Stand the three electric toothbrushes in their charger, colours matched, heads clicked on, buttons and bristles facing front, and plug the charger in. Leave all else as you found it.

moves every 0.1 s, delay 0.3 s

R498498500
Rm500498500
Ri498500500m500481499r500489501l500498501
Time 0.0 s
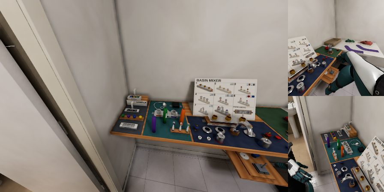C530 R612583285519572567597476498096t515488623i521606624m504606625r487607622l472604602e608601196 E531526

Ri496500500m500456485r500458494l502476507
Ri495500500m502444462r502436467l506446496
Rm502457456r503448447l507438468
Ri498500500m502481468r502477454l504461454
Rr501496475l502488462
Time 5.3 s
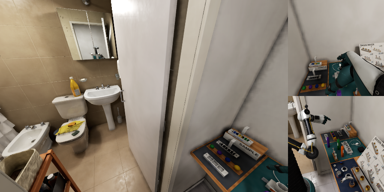C527 R617585293519572567597476498072t515488623i516605624m506544574r490540566l479539560e608607204 E531526

E490502
E468506
E437511
E406517
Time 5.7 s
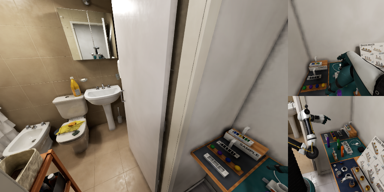C527 R616585293519572567597476498072t515488623i516605624m506544574r490540566l479539560e608607204 E531526

E378521
E359525
E350527
E351526
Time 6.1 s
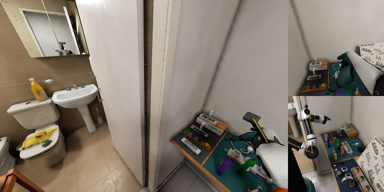C530 R593584324500572569594476525072t515488623i516605624m506544574r490540566l479539560e610605236 E514529

E364524
E385520
E415515
E449509
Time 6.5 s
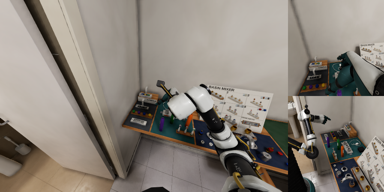C537 R517581361458572555560476576072t515488623i516605624m506544574r490540566l479539560e583603301 E478535

hold
hold
hold
hold
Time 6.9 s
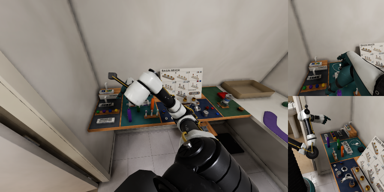C540 R469580360441572537529476593072t515488623i516605624m506544574r490540566l479539560e551601327 E457539

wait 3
R498499498
R497500498499499502500
R494501497498498504500
R492502495497498506500
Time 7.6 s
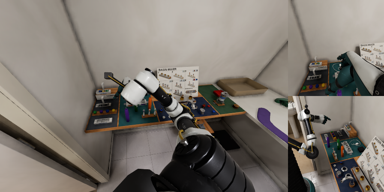C540 R466580359441572536527476593072t515488623i516605624m506544574r490540566l479539560e550601328 E456539

R489503494495498508500
R487504493493497510500
R485505491492496513500
R483505489490495515500
